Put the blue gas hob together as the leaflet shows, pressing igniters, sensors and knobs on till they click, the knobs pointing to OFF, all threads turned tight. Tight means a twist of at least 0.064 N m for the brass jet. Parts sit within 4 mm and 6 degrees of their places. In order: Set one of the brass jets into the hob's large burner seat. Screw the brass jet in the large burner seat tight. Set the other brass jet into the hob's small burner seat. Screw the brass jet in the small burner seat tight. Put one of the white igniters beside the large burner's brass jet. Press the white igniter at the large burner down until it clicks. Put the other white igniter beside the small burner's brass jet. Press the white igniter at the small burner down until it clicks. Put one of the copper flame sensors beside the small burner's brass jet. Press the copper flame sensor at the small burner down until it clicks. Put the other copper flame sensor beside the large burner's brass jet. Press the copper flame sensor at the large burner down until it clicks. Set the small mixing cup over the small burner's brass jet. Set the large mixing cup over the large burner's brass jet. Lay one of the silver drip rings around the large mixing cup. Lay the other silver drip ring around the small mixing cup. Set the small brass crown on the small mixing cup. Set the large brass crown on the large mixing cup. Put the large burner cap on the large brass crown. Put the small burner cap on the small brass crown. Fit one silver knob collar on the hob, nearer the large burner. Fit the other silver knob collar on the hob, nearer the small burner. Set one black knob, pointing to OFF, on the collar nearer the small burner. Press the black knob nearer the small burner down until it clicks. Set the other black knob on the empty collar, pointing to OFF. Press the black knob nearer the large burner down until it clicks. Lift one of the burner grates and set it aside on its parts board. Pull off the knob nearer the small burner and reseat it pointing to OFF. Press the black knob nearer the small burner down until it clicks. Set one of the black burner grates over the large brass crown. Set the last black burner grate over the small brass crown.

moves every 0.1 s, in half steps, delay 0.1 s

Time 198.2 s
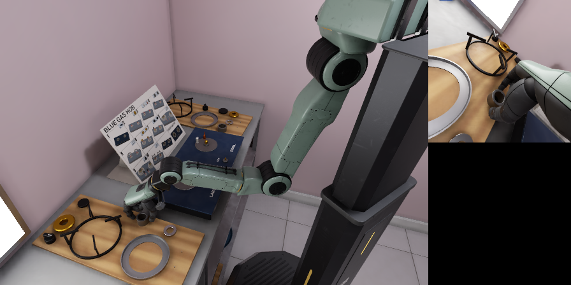C537 R440704415500600500401500513028t519523649i519589651m508553589r487548580e555662424

Rt500505500i501493500
Rt500504500i501492500
Rt500499500i500497499
Rt501504499i501493498r500500499
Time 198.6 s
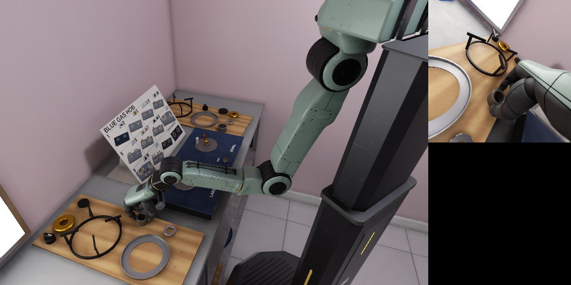C537 R440704415500600500401500513022t519527649i520583651m508553589r487548580e555662424

Rt501510498i501490497m500500496r500500496
Rt501515497i502487497
Rt501514497r500500496
Rm500500496r500500497
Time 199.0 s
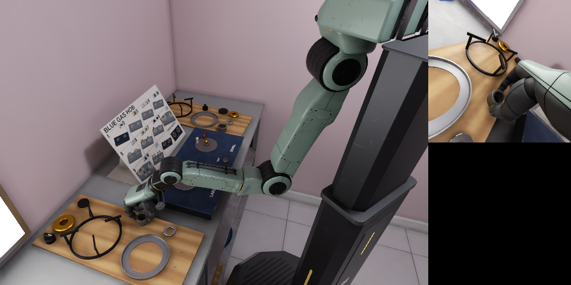C537 R440704415500600500401500513021t520527649i520582650m508553586r487548576e555662424

Rr500500497
Rm500500496r500500497
R500496500m500500496r500501497
R500474500
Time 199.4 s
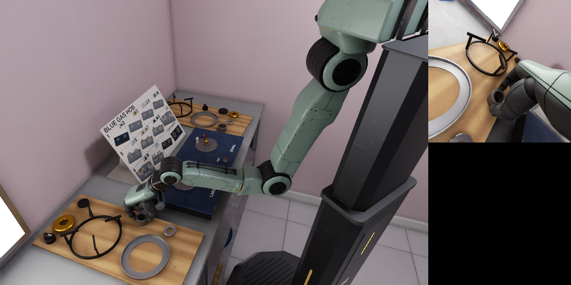C537 R440704415500600500401500513021t520528648i520582650m509553581r487549572e555662424

R500448500m500500496r500501497
R500424504
R502410512
R506422540499496498500m500501498r500501498
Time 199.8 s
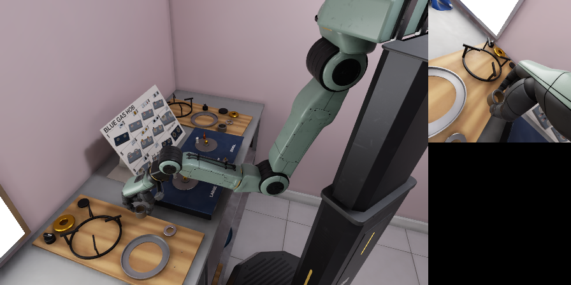C537 R440691416499600500401499513021t520528648i520582650m509553577r487550569e553662424

R510444570499490498500
R512470591499488498500
R515492601500488500500
R519500603500486500500
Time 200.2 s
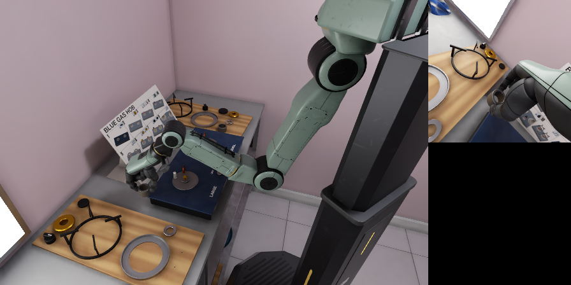C537 R443681432500600500400500506021t520528648i520582650m509554575r487551567e550661428

R524500600502486499500
R528500599502486499500
R532500598500486500500
R536498596500486500500
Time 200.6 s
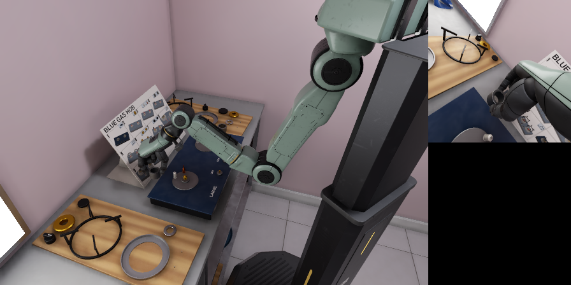C537 R449681454500600500400500495021t520528648i520582650m509554575r487551567e552661435

R541500594502486499500
R545500592502488499500
R550500589499488498500
R555500586499486498500
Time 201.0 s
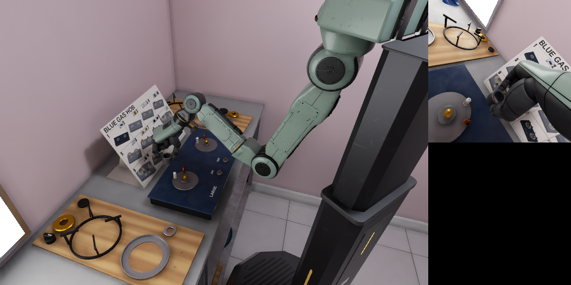C537 R458681475499600500401499484021t520528648i520582650m509554575r487551567e553660443

R557500585502486499500
R562500582502486499500
R567500578502488499500
R568498575502488499500
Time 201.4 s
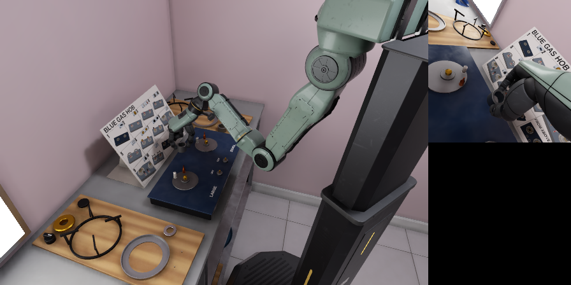C537 R474681496499600500404499472021t520528648i520582650m509554575r487551567e556659453

R571498573499488498500
R572500570499490498500
R568502563501492497500
R553500549502492499500
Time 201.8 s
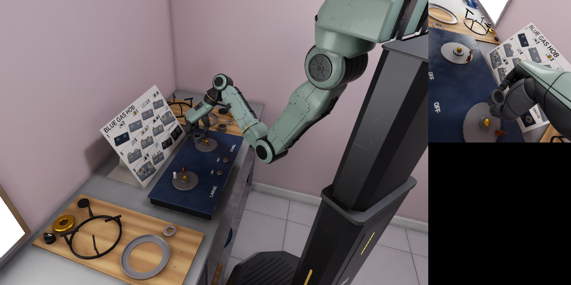C537 R488681510499600500406499465021t520528648i520582650m509554575r487551567e558658459

R535498531
R517498514501498497500
R505500504
hold
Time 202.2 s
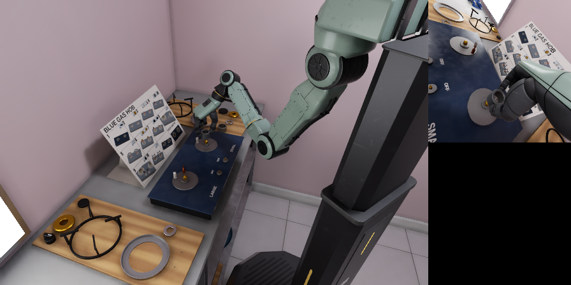C537 R495681516500600500407500462021t520528648i520582650m509554575r487551567e560656463

hold
R503518496497500499500
R506536494496500497500
R505536497
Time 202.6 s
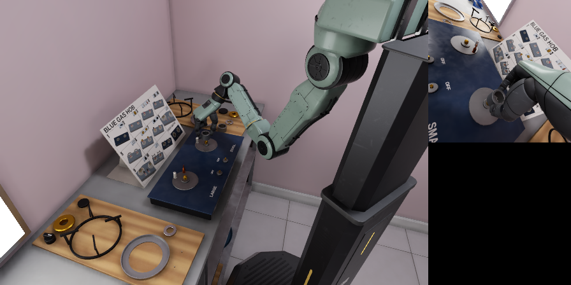C537 R495685516501600499407500462021t520528648i520582650m509554575r487551567e561657463

R502530499
R502526499
R500520500
R500510500
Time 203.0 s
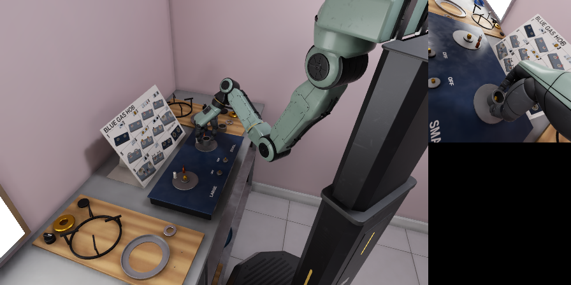C537 R496691516501600499407501462021t520528648i520582650m509554575r487551567e562658461

hold
hold
R500500500498502501500t501510498i501490498r500501500
Rt500503500i500497500
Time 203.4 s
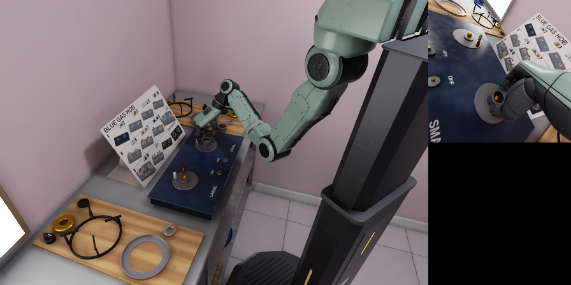C537 R496691516501600498407500463021t520528648i520582650m509554575r487551567e562658461

Rt500499500i500501500r500499500
Rr500499500
Rt500499500
R500496500t500499500i500501500
R500478500t500497500i500503500
R499456503t500499500i500502500m500500501r500500501
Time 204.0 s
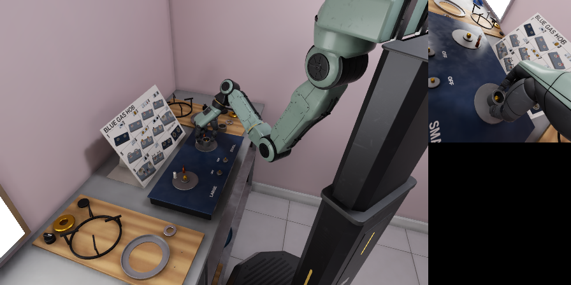C537 R496691516501600498407500463024t520526649i520584650m509554575r487550567e562658461

R501450520500506500500t500496500i500505500m500499502r500500502
R504458541500514500500t500493500i500507500m500499507r500499506
R506482567500522500500t500492500i500509500m500498509r500498507
R511508587500530500500t500495500m499499509r500498508
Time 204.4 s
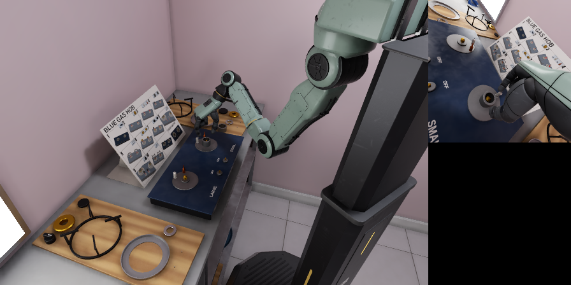C537 R496681520500600498405500468031t519522649i520589650m509553578r487550570e560656466

R516518593500532500500m499500507r500499506
R523518590503534501500r500500504
R530518586504534500500
R537518582503534501500m500500501r500500501
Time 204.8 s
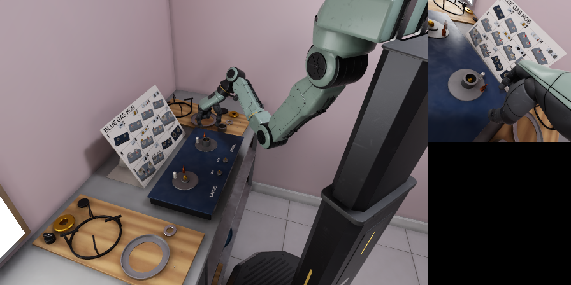C537 R500685542500600498400500495038t519516649i520595650m508552588r487548579e562651475

R547518579503534501500
R551518575504532498500
R551516566504532498500
R550518555503530501500
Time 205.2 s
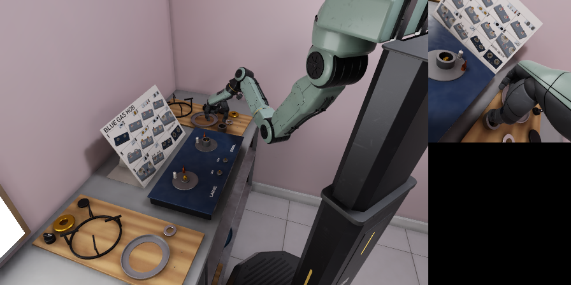C537 R509688558500600499401500517038t519516649i520596650m508552589r487548579e565650479

R534526534503518501500
R516530517502506499500
R505520504
R500506500
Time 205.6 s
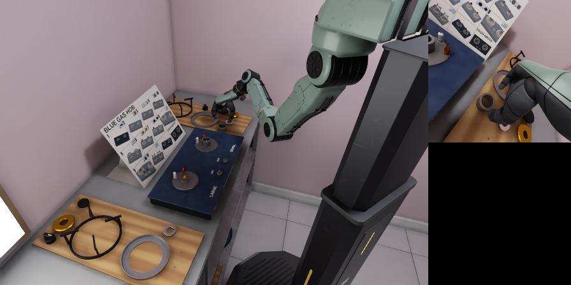C537 R517694566499600499405500531038t519516649i520596650m508552589r487548579e568650480

hold
hold
R500516496502502499500
R499530489
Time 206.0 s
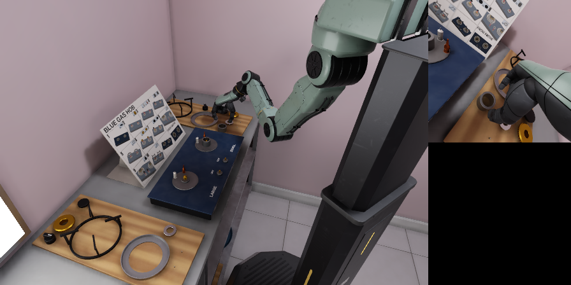C537 R517694566500600500405500531038t519516649i520596650m508552589r487548579e568650479

R498534488
R498532492
R498530492
R497524495
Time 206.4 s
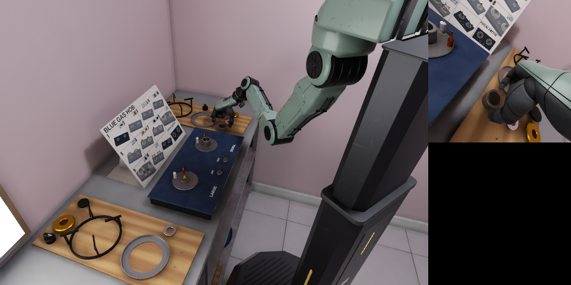C537 R516701564500600500405500531038t519516649i520596650m508552589r487548579e568652477

R498514496
hold
hold
Rt500502500i500498500
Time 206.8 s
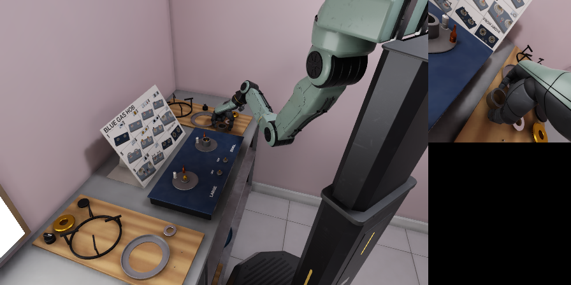C537 R516704563500600500405500531038t519516649i520596650m508552589r487548579e568652476

Rt500505500i500495500
hold
Rt500504500i500495500
Rt500504500i500495500
Ri500495500
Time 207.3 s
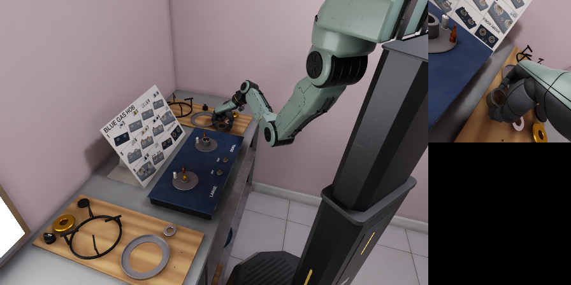C537 R516704563500600500405500531031t519521649i520590650m508552589r487548579e568652476

Rt500504500i500495500
Rt500499500i499500500
Rt500504500i500495499
Rt501509499i501490498m500500497r500500497
Rt501513498i502486497m500500496r500500496
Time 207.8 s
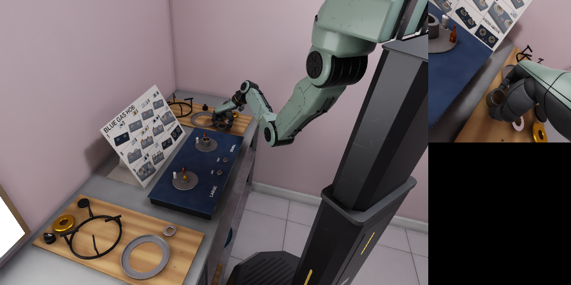C537 R516704563500600500405500531028t519523649i520588650m508552589r487548579e568652476

hold
Rt501513498i502487498m500500496r500500497
Ri501487498m500500496r500500497
Rr500500497
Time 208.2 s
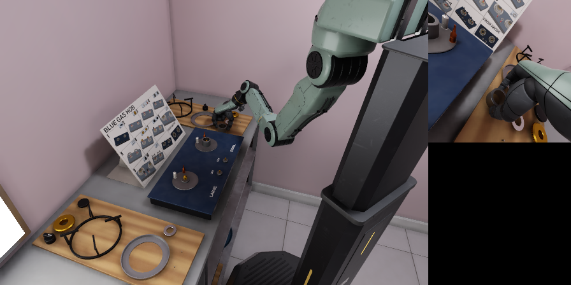C537 R516704563500600500405500531026t519524649i520586650m508552585r487548575e568652476

R500496500m500500496r500501497
R500474500r500501497
R500450500m500500496r500501497
R501428488
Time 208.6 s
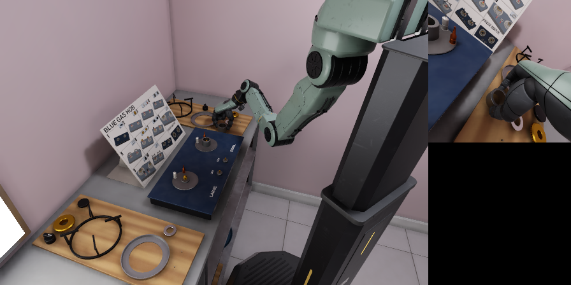C537 R516700564500600500405500531026t519524649i519586650m508552579r487549571e568652476

R499418473m500501498r500501498
R498440442500496500500
R498470412499492498500m500502499r500502498
R497488397497492499500
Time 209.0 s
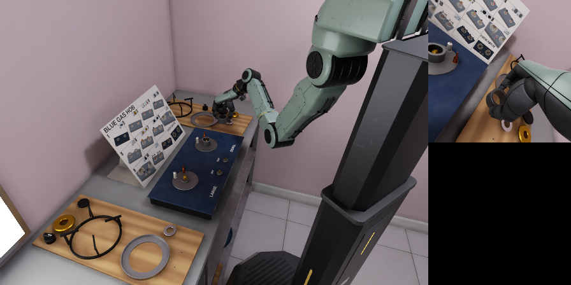C537 R516687557500600501405499531027t519524649i519586650m508553577r487550569e568654472

R496492395498492501500
R492494396497490499500
R487494396497488499500
R482494399497486499500
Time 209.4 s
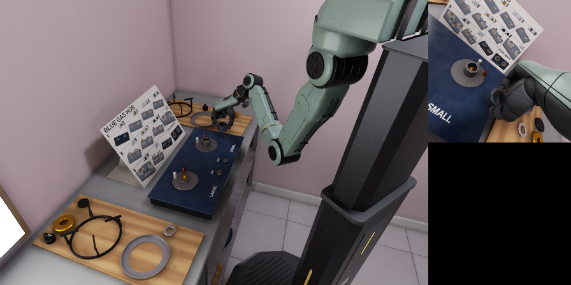C537 R515684534500600501403500524027t519524649i519586650m508554576r487552567e571661456

R479494398497484499500
R473494399498484501500
R469494401498482501500
R464494404497480499500
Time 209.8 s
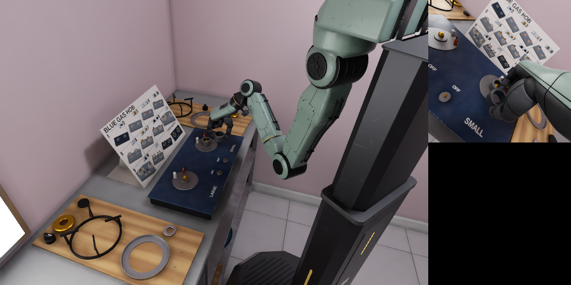C537 R509682509500600502401500512027t519524649i519586650m508554576r487552567e574664440

R461494405497478499500
R454494406498476501500
R451492408498474501500t500513497
R447492410498474501500
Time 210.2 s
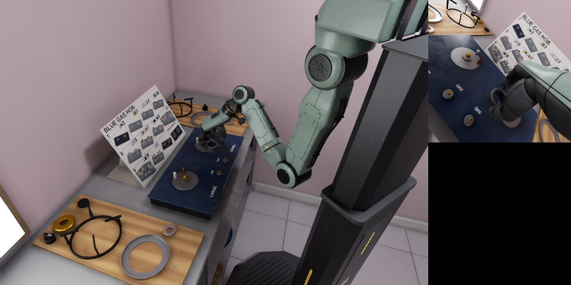C537 R500680488500600502400501494027t519524649i519586650m508554576r487552567e575665434

R443494415498476501500
R439494417497476499500
R437494420496476500500
R437494425496476502500
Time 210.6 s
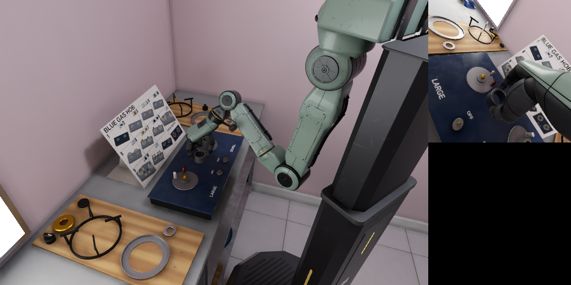C537 R487679469501600502403501476027t519524648i519586650m508554576r487552567e571665434

R441496432499478503500
R461510453498486501500
R481522476498494501500
R494518492
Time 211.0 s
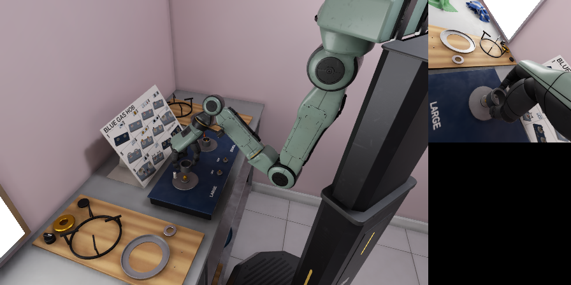C537 R477680457501600501407501463027t519524648i519586650m508554576r487552567e568664434

R499506498
hold
hold
R500518500496500502500
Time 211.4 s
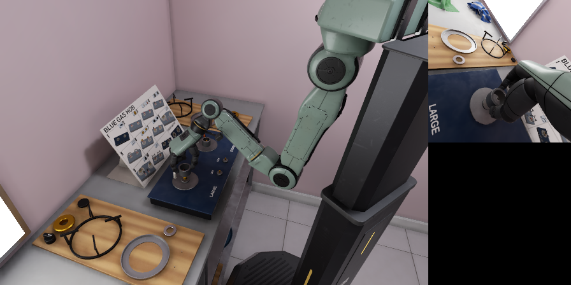C537 R476681456500600501407501463027t519524648i519586650m508554576r487552567e568664434

R500536500493498504500
R502536499
R502530499
R500524500
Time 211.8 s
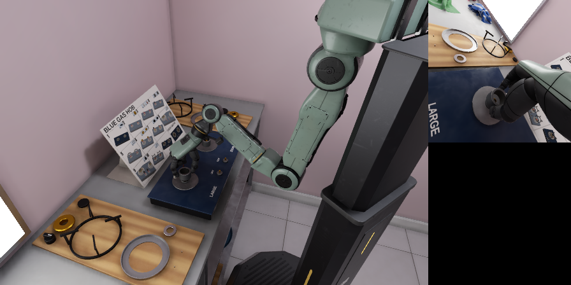C537 R476688456499600498407498462027t519524648i519586650m508554576r487552567e571665432

R500520500
R500510500
hold
hold
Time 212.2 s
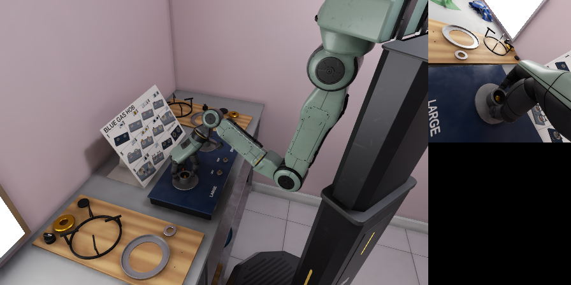C537 R476691456499600498407498462027t519524648i519586650m508554576r487552567e572665432

Rt500510499i501490498
R500502500500502500500t500503500i501497500
Rt500499500i500501500
hold
Rt500499500i500501500
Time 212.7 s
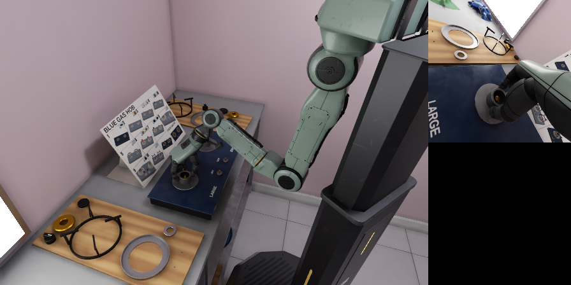C537 R476692456499600498407498463030t518523648i519588650m508554576r487552567e572665432

R500498500
R500484500t500497500i500503500
R500472500t501495500i500507500m500499504r500499503
R500472500500498500500i500506500m500500507r500499506
R500476500t501498500i500503500m500500507r500499506
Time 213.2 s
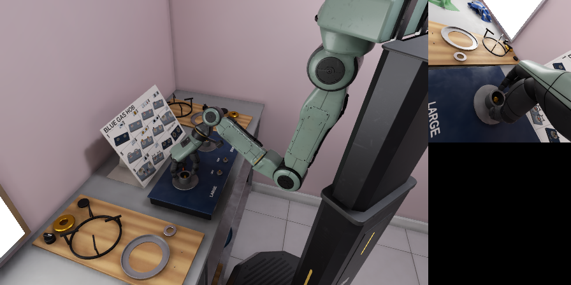C537 R476688456499600498407498463035t519519648i519593650m508554578r487551569e571665433

R500486500500500500500m500500507r500499507
R500496500m500499506r500499506
R500500500m500499505r500498505
Rm500499503r500499503
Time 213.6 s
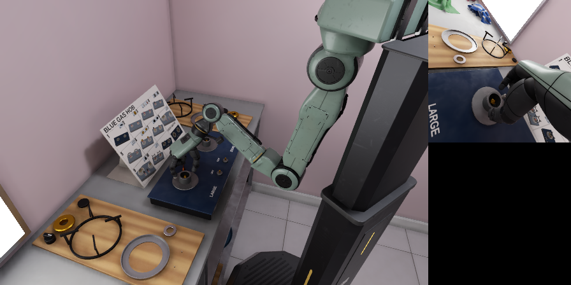C537 R476685456499600498407498463037t520518648i519595650m508553587r487549577e570665433

hold
Rt500493501i500510499m500501506r500500502
Rt499472499i502531493m498515527r499501515
Rt497454490i505548483m497556545r497529547
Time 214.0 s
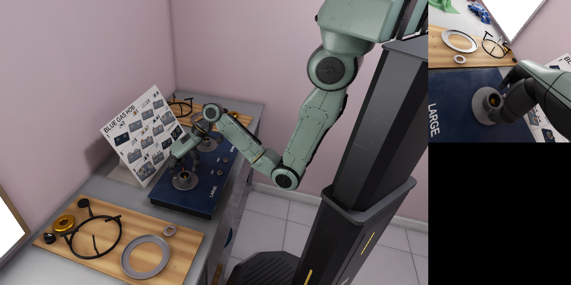C537 R476685456499600498407498463052t519509649i520606649m508555598r487548583e570665433

Rt499450480i507544482m497586535r495582550
Rt499465479i506532482m499587509r497601526
Rt501482485r500580496
Rt502492492m501522491
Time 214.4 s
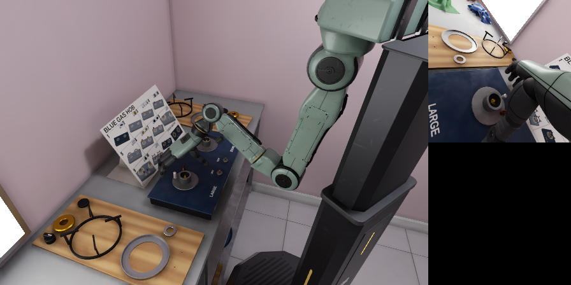C537 R476685456499600498407498463115t517461631i526652629m505644633r482635633e570665433

Rr501511493
Rt501500499i500499501m500501500r500501500
R495502487t500504503i500495505m500496505r500496505
R486506462500498500500t500505504i500494506m500495505r500495505
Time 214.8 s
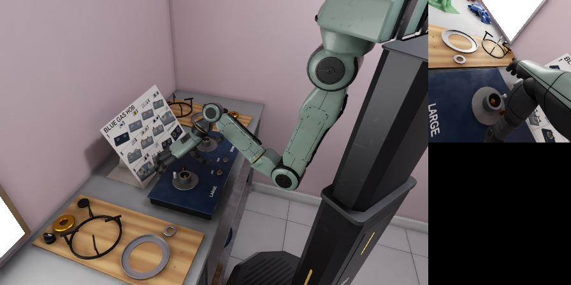C537 R476685456499600498407498463115t520456626i527655627m505655627r483655624e570665433

R478512437502498499500t500505504i500494505m500494505r500494505
R471516416501496497500t500504504i500495504m500495504r500496503
R466516407502496499500t500504505
R465516405t500504502i500497502m500499500
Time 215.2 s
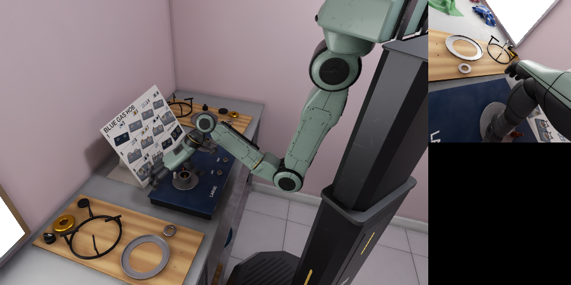C537 R470689438500600499408500460115t519463632i527647634m505648634r484648630e570665430

R466516403498498501500t500514507i500491504m500495501
R466518403498498501500t500501501i501500500m500501500
R464518404t500505503i500497501m500498501
R464516404t500509505i500495503m500497502
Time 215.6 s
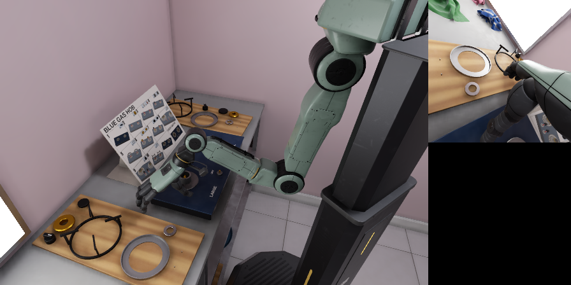C537 R462693416501600500409501459115t519469636i527644635m505647635r484648630e568665428

R466516403499500503500t500495498i500503499m500501500
R467516404499502503500
R468516406498504505500
R466516407497504506500
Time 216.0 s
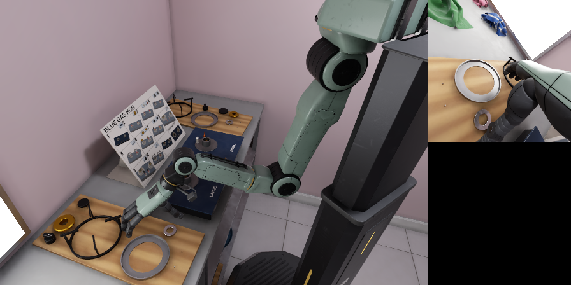C537 R454697395499600500408500461115t519466635i527646635m505647635r484648630e562664424

R472514422
R480510445497502504500
R488504470
R496500488
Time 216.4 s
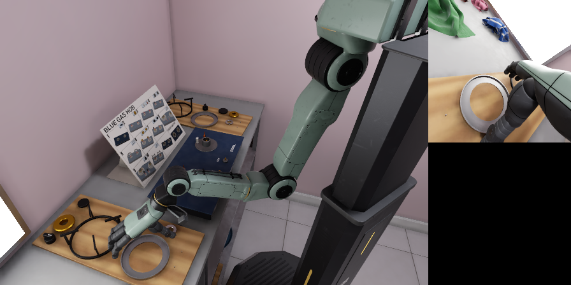C537 R450699382498600499407497462115t519464634i527647634m505647635r484648630e558663420

hold
hold
R501514497
R502530495500502500500
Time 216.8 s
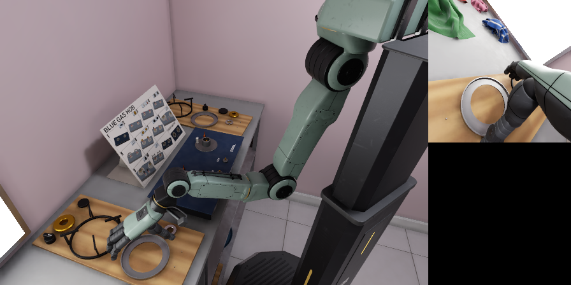C537 R450700381497600498407497462115t519464634i527647634m505647635r484648630e558663420

R502536492
R502536492
R502532492
R503524494
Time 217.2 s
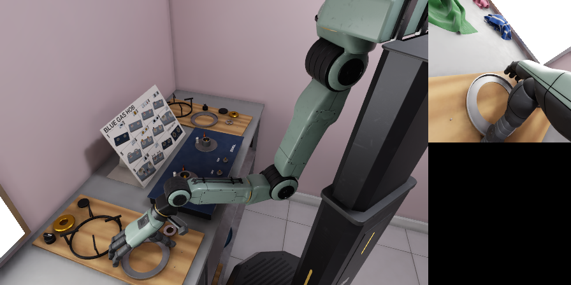C537 R450707379497600499407497463115t519464634i527647634m505647635r484648630e559663420

R501512497
hold
hold
Rt500502502i500498502m500498502r500499501
Rt500506503i500495504m500495504r500495504
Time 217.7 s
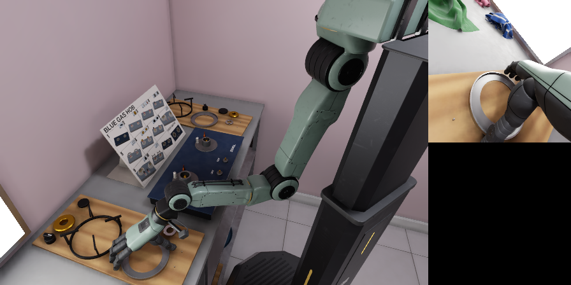C537 R450710379497600499407497463115t519464634i527647634m505647635r484648630e560663420

Ri500494504m500495504
Rt500499499i500494504m500495504r500495504
Ri500499500m500499500r500495504
Rt500501501i500498501r500495504
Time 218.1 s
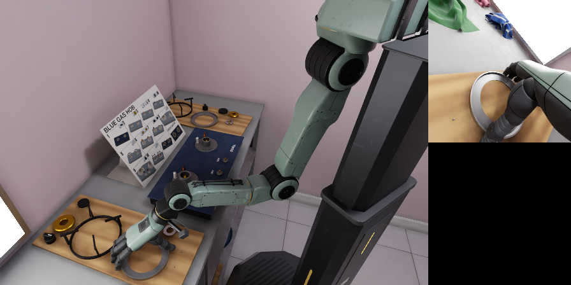C537 R450709379497600499407497463115t519465635i527641639m505642639r484642635e560663420

Rt500505503i500498501m500499500
Ri500497501r500498502
Rt500503502r500499501
Rt500504502i500496502m500497501r500498502
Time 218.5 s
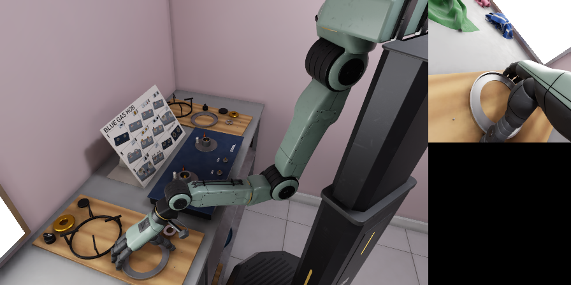C537 R450709379498600499407497463115t520469637i527640639m505642639r484638639e560663420

Rt500504502i500495503m500496502r500497502
Rt500505502i500494504
R500502500t499506502i500492504m500495502r500498501
Rt499506503i500491504m500494502r500497501
Rt498506503
Rt498507503i499490504m500493502r500496501
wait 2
R500478500
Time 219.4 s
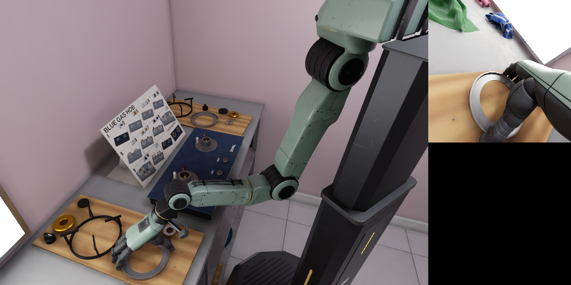C537 R450709379498600499407497463115t520471639i527640640m505641640r483636640e559663420

R500450500
R500422500t497506502i500489504m501493502r501497501
R502406504
R508406523500502500500
